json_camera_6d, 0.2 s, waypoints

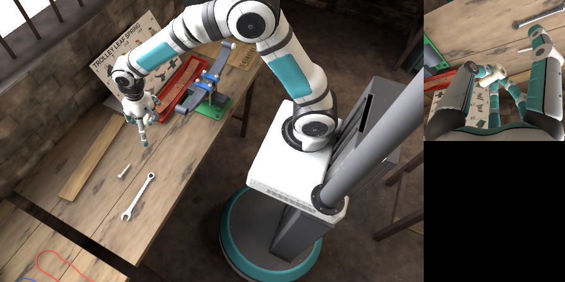R -243 -71 1034, 0 51 86, -99 -14 9, 16, tips 0 -18 147, 89 -29 145, 7 12 146, -10 14 146, -89 -29 145. Base. Camera 1923, 0 -53 -85
{"arm": {"position": [-0.243, -0.071, 1.034], "rotation": [-0.166, 0.851, -0.498, -0.986, -0.142, 0.086], "gripper": 0.016, "thumb": [0.000, -0.018, 0.147], "index": [0.089, -0.029, 0.145], "middle": [0.007, 0.012, 0.146], "ring": [-0.010, 0.014, 0.146], "little": [-0.089, -0.029, 0.145]}, "base": [0.000, 0.000, 0.000]}

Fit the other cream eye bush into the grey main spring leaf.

{"arm": {"position": [-0.207, -0.080, 1.038], "rotation": [0.043, 0.866, -0.498, -0.999, 0.037, -0.022], "gripper": 0.001, "thumb": [-0.001, -0.001, 0.137], "index": [0.090, -0.029, 0.145], "middle": [0.012, 0.003, 0.143], "ring": [-0.009, -0.001, 0.139], "little": [-0.089, -0.029, 0.145]}, "base": [0.000, 0.000, 0.000]}
